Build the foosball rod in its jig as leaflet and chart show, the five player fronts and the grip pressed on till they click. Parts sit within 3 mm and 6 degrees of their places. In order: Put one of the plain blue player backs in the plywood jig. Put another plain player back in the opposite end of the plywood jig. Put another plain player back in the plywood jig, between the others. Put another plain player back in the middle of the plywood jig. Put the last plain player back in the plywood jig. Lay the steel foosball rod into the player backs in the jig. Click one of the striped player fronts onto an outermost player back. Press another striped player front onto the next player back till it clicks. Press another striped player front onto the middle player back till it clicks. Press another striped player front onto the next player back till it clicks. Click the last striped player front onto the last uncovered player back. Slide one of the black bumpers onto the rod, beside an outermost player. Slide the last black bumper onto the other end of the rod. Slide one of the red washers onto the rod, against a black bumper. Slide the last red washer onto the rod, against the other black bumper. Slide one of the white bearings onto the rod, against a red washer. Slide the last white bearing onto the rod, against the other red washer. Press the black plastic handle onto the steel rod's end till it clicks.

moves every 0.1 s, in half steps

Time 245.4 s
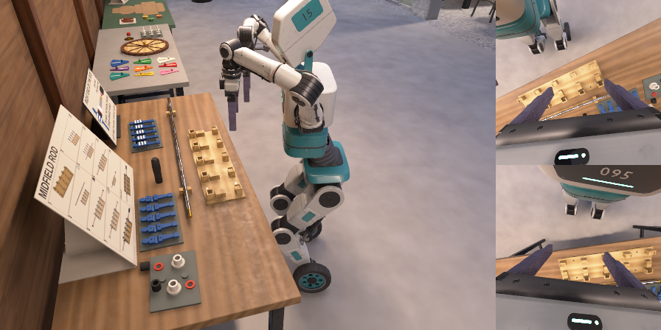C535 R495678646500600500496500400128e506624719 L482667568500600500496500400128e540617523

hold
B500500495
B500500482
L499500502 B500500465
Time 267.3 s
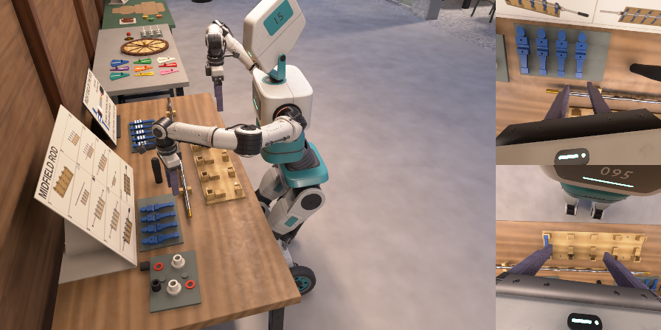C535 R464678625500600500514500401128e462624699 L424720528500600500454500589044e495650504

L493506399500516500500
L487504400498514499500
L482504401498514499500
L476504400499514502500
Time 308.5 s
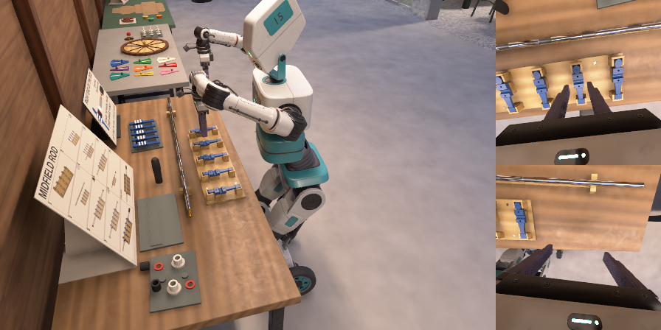C535 R443697716500600500486500599128e498659758 L444718629500600500474500597044e468638559

B491500514
B485500525
R501500498 B479499536
L501498498 B473499545
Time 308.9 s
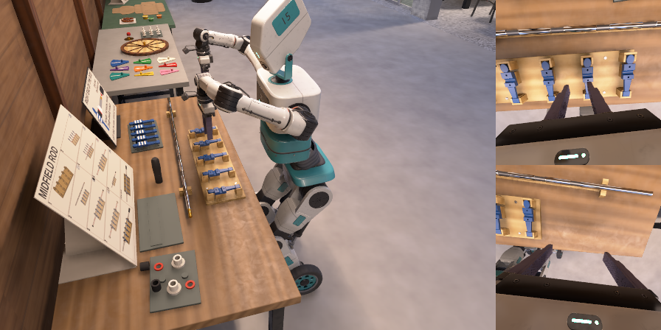C535 R442698709500600500478500597128e495659755 L452718622500600500466500594044e479638555

R501500498 B468499554
R501498498 L501500498 B464498561
B460497567
R500500500 L500500500 B457497571
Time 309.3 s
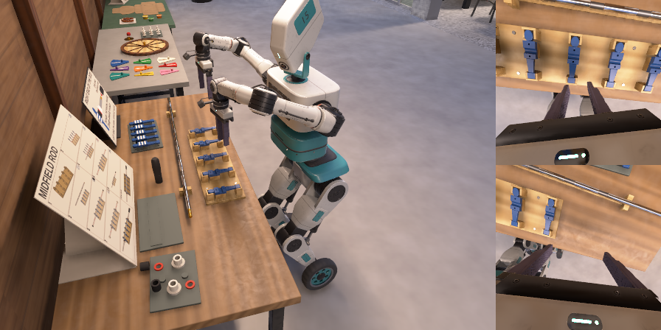C535 R445697692501600500459500591128e487658748 L471718609500600500448500585044e508638548

R500500500 B455497575
B454497577
B454497578
B455497577
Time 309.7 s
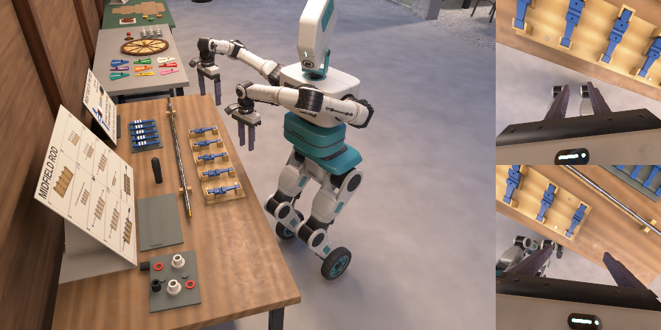C535 R452697672501600500439500579128e480658737 L497718598500600500429500571044e548638548

L500500500 B456496574
B458497570
B461498565
B465498559
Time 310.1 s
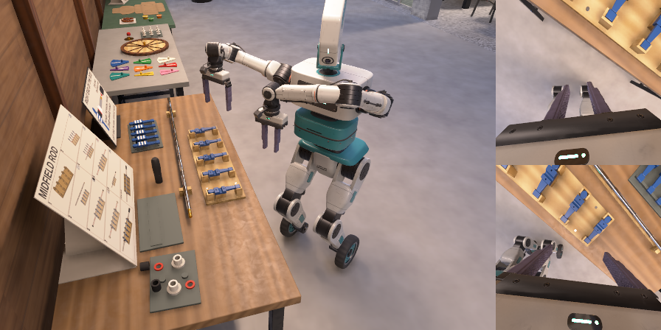C535 R462697657500600500423500564128e476658726 L522718594500600500416500554044e583638556

B470498551
B475499542
L498500500 B481499533
R500500500 B487500523
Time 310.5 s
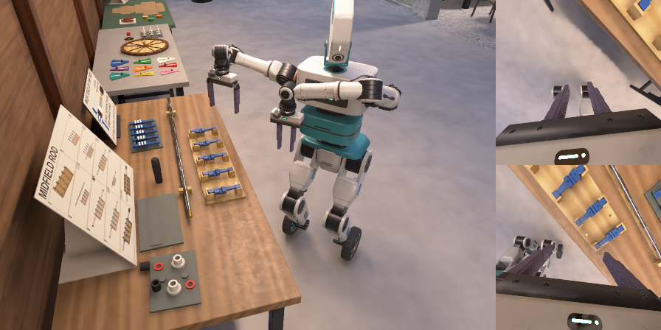C535 R469697649500600500416500554128e474658719 L536718594500600500410500543044e603638565

B493500513
R498500502 L498502500
hold
hold
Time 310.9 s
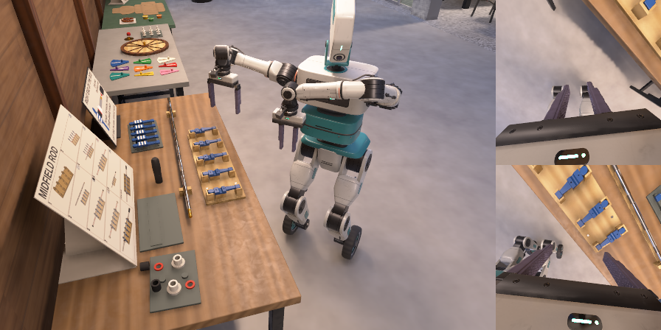C535 R469697648500600500415500553128e474659718 L537718594500600500409500542044e606638566

hold
hold
E495500
E477502
E448504
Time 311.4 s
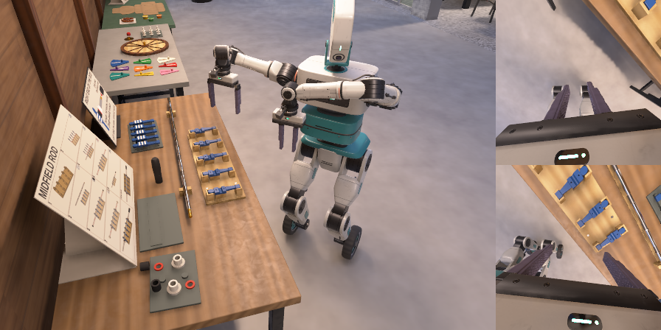C535 R469697648500600500415500553128e474659718 L537718594500600500409500542044e606638566

E416507
E387510
E365512
E352513
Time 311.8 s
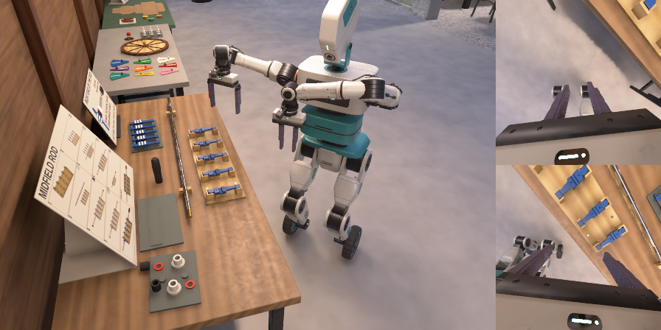C535 R469697648500600500415500553128e474659718 L537718594500600500409500542044e606638566

E349513
E356512
E373511
E399508
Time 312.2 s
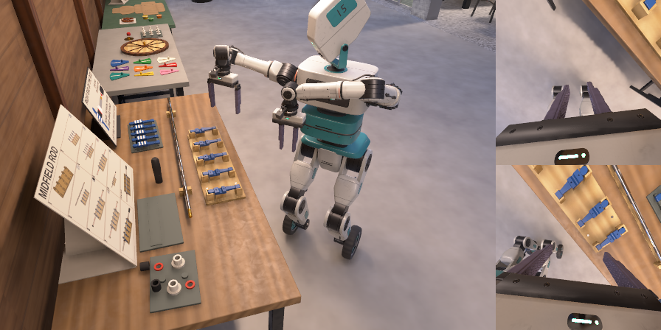C535 R469697648500600500415500553128e474659718 L537718594500600500409500542044e606638566

E431506
hold
hold
hold
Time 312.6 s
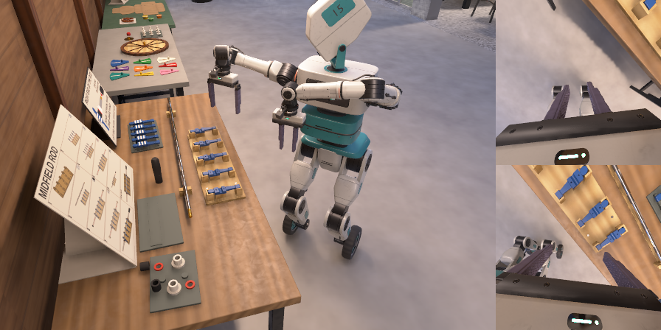C535 R469697648500600500415500553128e474659718 L537718594500600500409500542044e606638566

hold
hold
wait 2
R472510498500488500500
R440522493500476500500
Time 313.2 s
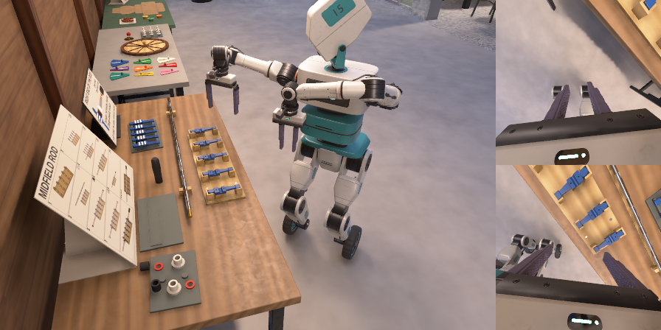C535 R465699648501600500412501548128e474659717 L537718594500600500409500542044e606638566

R421532489500470500500
R411534488500466502460
R405534488500464502460
R405536488500464502460
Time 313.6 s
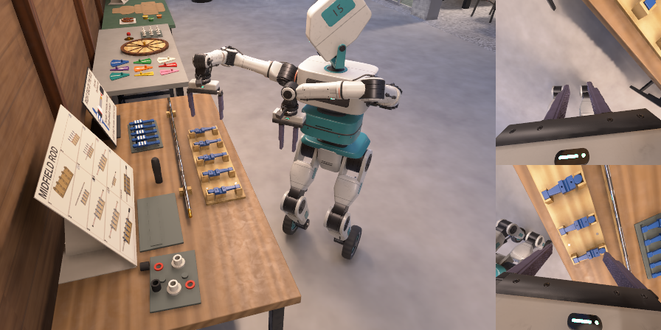C535 R446706645501600501403501523127e472658713 L537718594500600500409500542044e606638566

R405536488498464502500
R405536488498464502460
R405536488500462504460
R405536486500462504460
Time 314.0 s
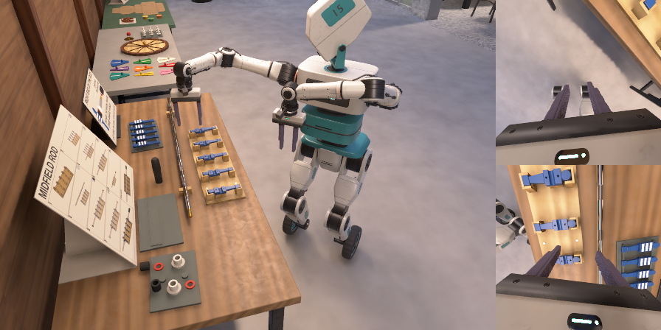C535 R425714643501600501400501495088e470656703 L537718594500600500409500542044e606638566

R411540486498466502460
R421546489498470502461
R449550491500480504500
R476548494500492504500
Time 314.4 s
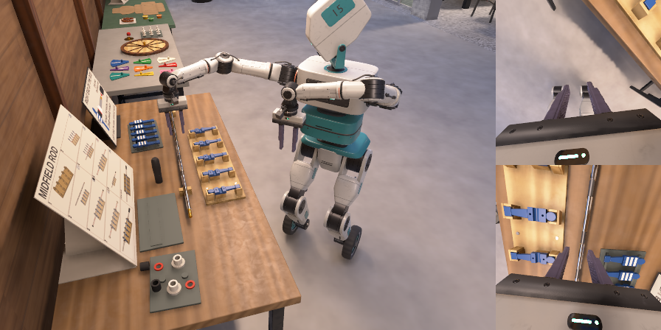C535 R411725641501600501403501477045e468657690 L537718594500600500409500542044e606638566

R492528497
R496510500
hold
R500500500
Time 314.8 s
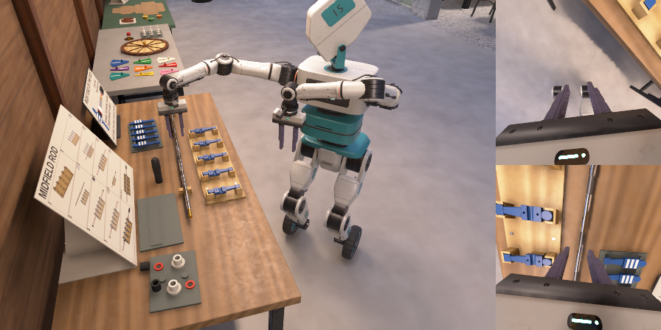C535 R410727641500600500403500477045e467659689 L537718594500600500409500542044e606638566

hold
hold
hold
R496500498500498500500
R492504495
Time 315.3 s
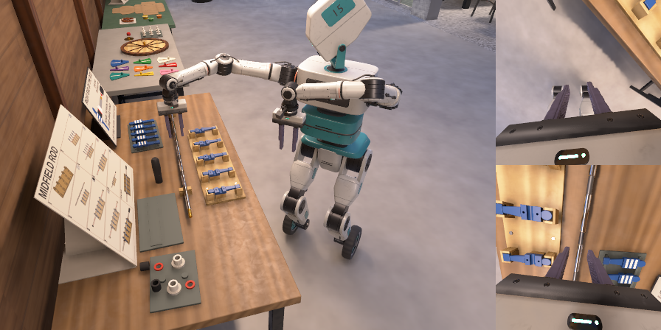C535 R410727640500600500403500476045e467659689 L537718594500600500409500542044e606638566

R494514495
R498524500
R500530502
R500534500
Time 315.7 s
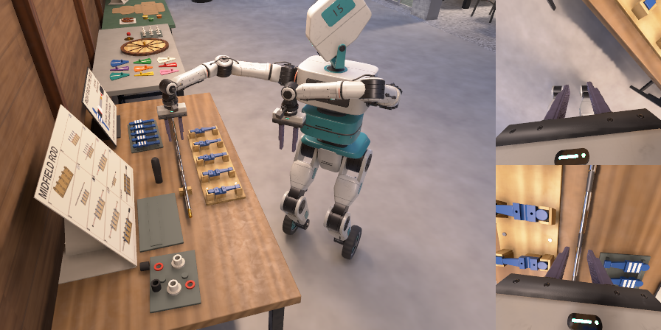C535 R409733640500600500403500476045e467661688 L537718594500600500409500542044e606638566

R500528500
R500520500
R500512500
R500506500
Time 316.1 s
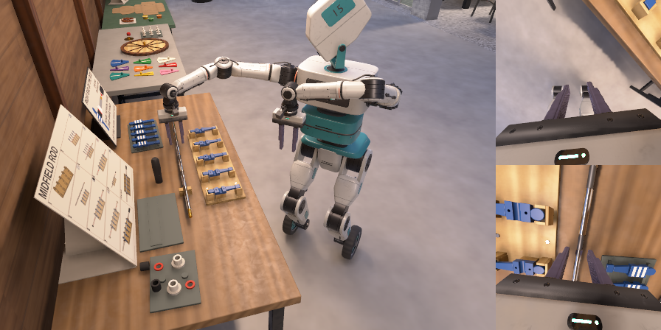C535 R409737640500600500403500476045e467662688 L537718594500600500409500542044e606638566

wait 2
R500500500500500500460
R500500500500500500460
R500500500500500500460
hold
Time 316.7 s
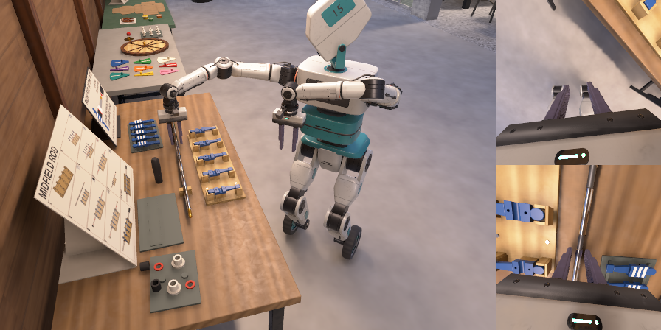C535 R409737640500600500403500476020e467663688 L537718594500600500409500542044e606638566

R500500500500500500469
hold
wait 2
R500468500
R500438500
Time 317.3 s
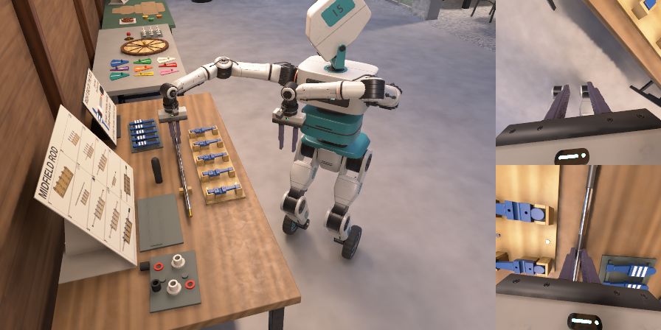C535 R409735641501600501403501476015e467662688 L537718594500600500409500542044e606638566

R500424496
R502430498
R500456498
hold
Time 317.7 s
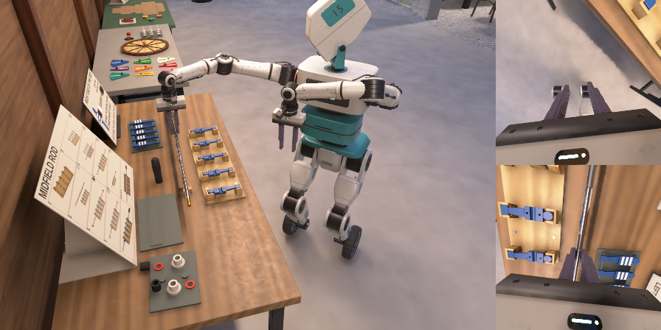C535 R409722640500600500403500476015e468658687 L537718594500600500409500542044e606638566

R500496500
hold
hold
B491500499
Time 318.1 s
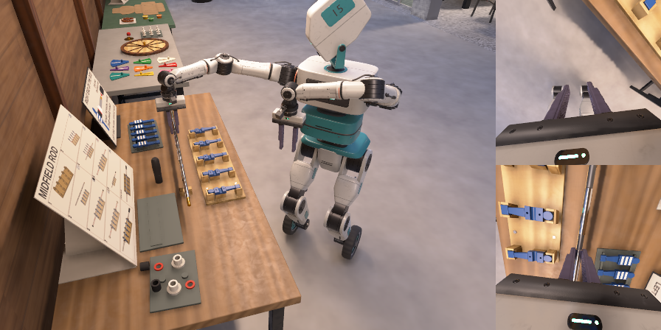C535 R409722640500600501403501476015e468658687 L537718594500600500409500542044e606638566

B476500499
B466500499
B468500499
B480500499
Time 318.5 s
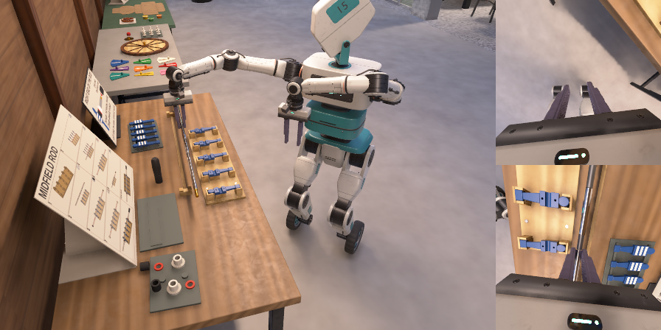C535 R416722653500600500403500476015e474658698 L544718606500600500409500543044e612638577

R499498494498500500500
hold
R500496498
hold
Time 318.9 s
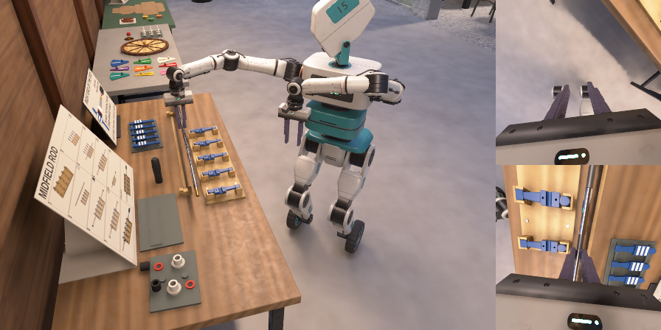C535 R416722652500600500403500476015e475658700 L544718605500600500409500543044e613638578

hold
R502496500
hold
hold
R504494496 L506498499
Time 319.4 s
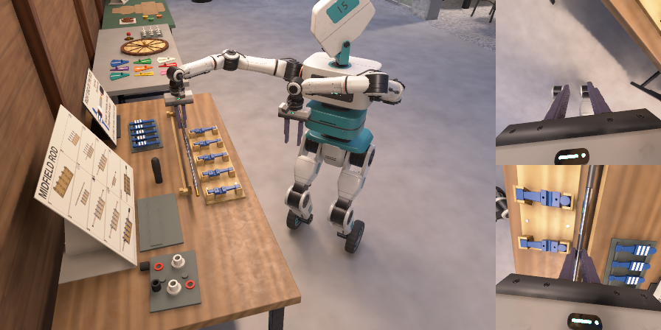C535 R416722653500600500403500476015e475658700 L544718605500600500409500543044e613638578

R516488473498500506500 L531494495
R528478448495500514500 L559488489
R540470427495498518500 L582484485500502500500
R547468418492498519500 L594482484
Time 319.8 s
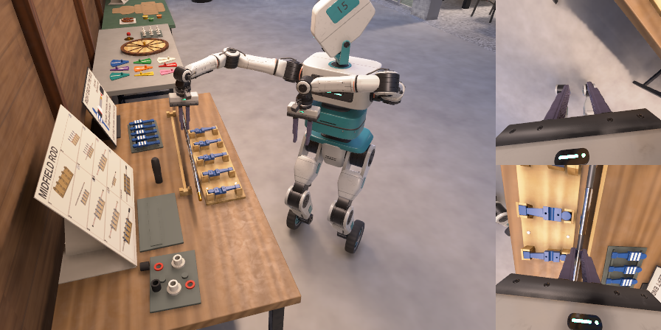C535 R422719643491600498403491477015e475655702 L555716603500600500410500543044e623635573

R549466414492496519500 L600480482500502500500
R549466414492496519500 L602480482
R549466414492496519500 L600480482500502498500
R549468414492498519500e509470463 L600482480
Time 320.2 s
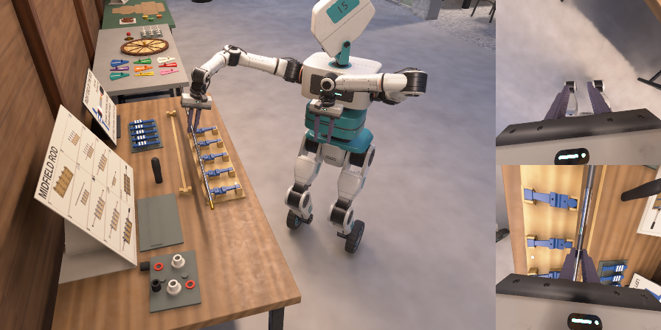C535 R432713623475597494406474477015e477651698 L577711599499600500410499544044e645633568

R547468414492498519500 L598480476500504498500
R547466414492498521500 L598480474
R549466414492496521500 L599482472e608518509
R549466414492496519500 L597482468500502496500e607524515
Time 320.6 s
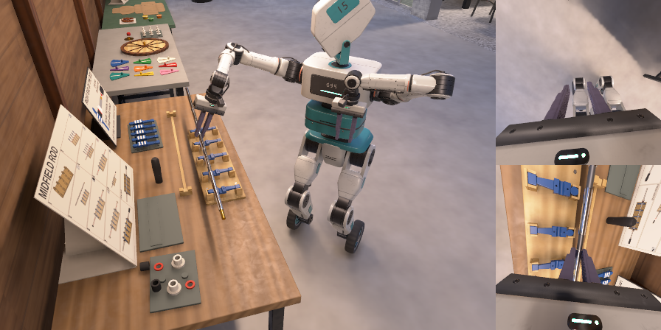C535 R443706604460591489412458478015e480645686 L599707594499600500411499546044e670637568

R549464416494498520500 L595482464500504496500e605538517
R549466416494498522500 L594482460500504498500e602546525
R549466414492498521500 L594482456500504498500e596550530
R549464414492498521500 L592482453e586554533
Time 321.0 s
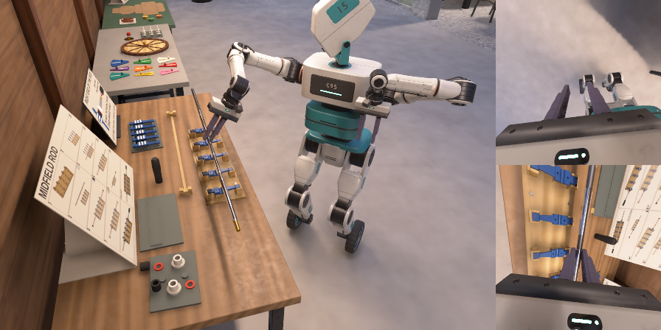C535 R454700585446583486420444480015e487640670 L619703585499600500412499548044e693647574

R549464416492496521500 L587482447500502498500e571554534
R549466416492496521500 L583484441500504498500e559554533
R547464416492498521500 L578484432e544542530
R547466418494498520500 L571486424498504498500
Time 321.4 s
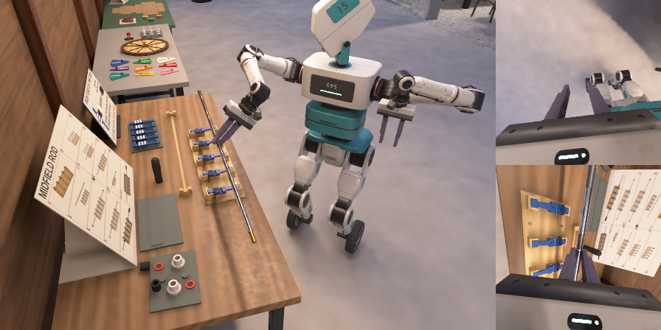C535 R464693566433572483430431482015e500638652 L637700572499600501413499550044e708659581

R542470429495496518500 L561488417498506498500
R533476447495496514500 L551490416
R514484473495498510500 L538490425498504498500
R502492494 L527494440
